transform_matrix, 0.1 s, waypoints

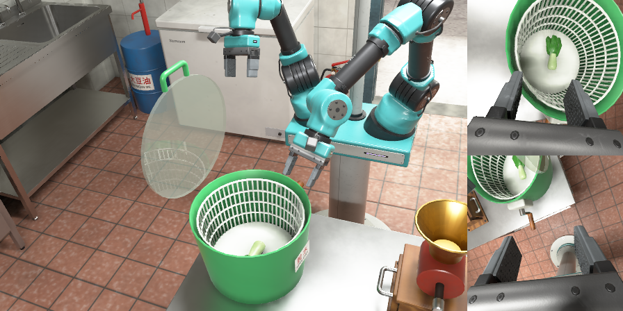R 494 -232 445, 48 10 -87, -20 -95 -22, 71. L 717 14 301, 58 -25 -77, -18 -97 19, 56. Camera 1537 294 1060, -69 -39 -62, -41 90 -11
right matrix: 0.854 -0.204 0.479 0.494 -0.282 -0.955 0.096 -0.232 0.437 -0.216 -0.873 0.445; gripper: 0.071
left matrix: 0.793 -0.176 0.583 0.717 -0.027 -0.967 -0.254 0.014 0.609 0.186 -0.771 0.301; gripper: 0.056

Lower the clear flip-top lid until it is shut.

right matrix: 0.860 -0.218 0.462 0.490 -0.285 -0.955 0.079 -0.261 0.424 -0.199 -0.883 0.463; gripper: 0.048
left matrix: 0.796 -0.168 0.582 0.687 -0.022 -0.968 -0.250 0.059 0.605 0.186 -0.774 0.301
